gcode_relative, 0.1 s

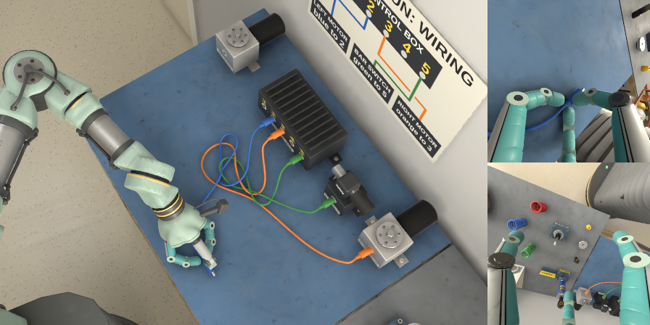R 450 -286 282, 0 0 -100, 0 100 0, 142, tips 0 -82 147, 71 41 147, -71 41 147. L 442 129 9, 18 -58 -79, 24 -75 61, 15, tips 0 15 132, 14 -8 132, -13 -8 132. Base. Camera 403 -162 1256, 14 34 -93, 92 -39 0

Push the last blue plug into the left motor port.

T2 G91 G1 X-0.1 Y-0.1 Z-0.6 A0.0 B0.0 C0.0 S7.6
T2 M100 (thumb) 0.0 -1.5 0.0
T2 M100 (index) -1.6 0.9 0.0
T2 M100 (middle) 1.7 0.7 0.1
